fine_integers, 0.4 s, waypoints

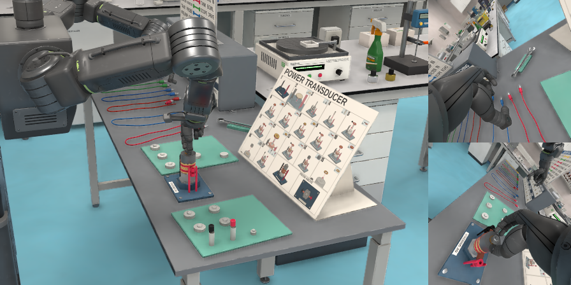R 423 -34 123, 1 1 -100, 16 99 1, 27, tips 12 19 104, 20 58 105, 5 59 105, -9 34 55, -18 32 51. L 523 341 182, 0 -1 -100, -93 -36 1, 32, tips 12 -9 91, 13 -70 91, 6 -37 62, -8 -34 55, -18 -33 50. Base. Camera 9 -1325 753, 32 85 -41, 94 -35 2
42316,-3361,12312,2587,31197,178,2655,1236,1938,10425,1954,5827,10528,537,5878,10549,-859,3427,5517,-1826,3249,5051,52317,34088,18217,25892,-17678,7,3180,1246,-887,9092,1266,-6970,9145,561,-3684,6182,-839,-3397,5536,-1768,-3332,4970,0,0,0

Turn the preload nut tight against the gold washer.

42163,-3481,12279,-3335,31254,247,2634,1230,1920,10454,1951,5821,10530,535,5887,10562,-862,3431,5515,-1802,3244,5057,52313,34035,18226,25901,-17686,-11,3238,1239,-886,9091,1256,-6983,9147,562,-3685,6192,-842,-3399,5515,-1793,-3335,4951,2,0,-1
